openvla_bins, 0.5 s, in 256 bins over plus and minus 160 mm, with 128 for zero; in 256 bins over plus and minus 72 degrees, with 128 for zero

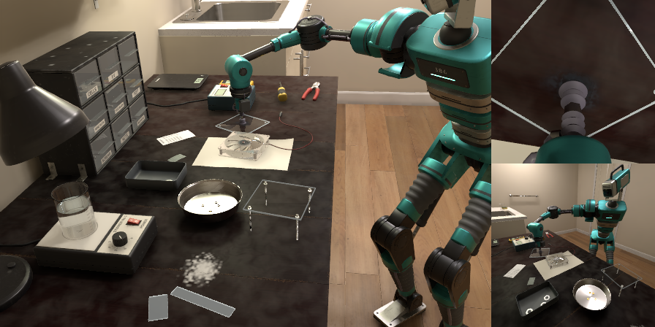R -10 -132 1527, 5 87 48, 94 -21 28, 0. Camera 625, -5 -87 -48

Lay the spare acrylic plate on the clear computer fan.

128 125 126 128 128 128 0
